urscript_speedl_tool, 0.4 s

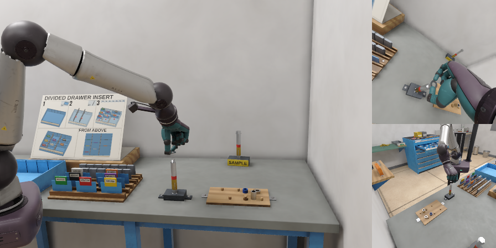R -58 317 1001, 0 100 0, 32 0 95, 10, tips 18 28 107, 18 61 108, 6 45 63, -10 42 56, -22 42 51. Base. Camera 473, -1 21 98, 100 4 0

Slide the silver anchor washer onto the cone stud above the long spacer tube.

speedl(in_tool([0.000, 0.000, 0.000, 0.00, 0.00, 0.00]), a=5)
rq_move(255)
set_thumb([0.000, 0.000, 0.000])
set_index([0.000, 0.000, 0.000])
set_middle([0.000, 0.000, 0.000])
set_ring([0.001, 0.004, -0.004])
set_little([0.000, 0.000, 0.000])
set_base([0.000, 0.000, 0.000])
